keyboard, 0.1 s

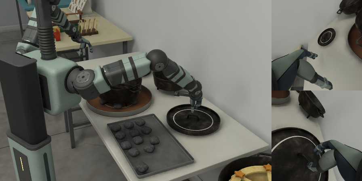R 305 860 1440, 1 100 0, 39 0 92, 36, tips 13 15 104, 20 64 105, 5 64 105, -8 34 55. L -314 722 1896, 0 100 1, -61 1 -79, 81, tips 12 10 103, 20 -86 105, 5 -90 106, -9 -34 55. Base. Camera 1675, 0 46 89, 100 0 0

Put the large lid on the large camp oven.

R> f7 x1 thumb 0 2 0 index 0 -1 0
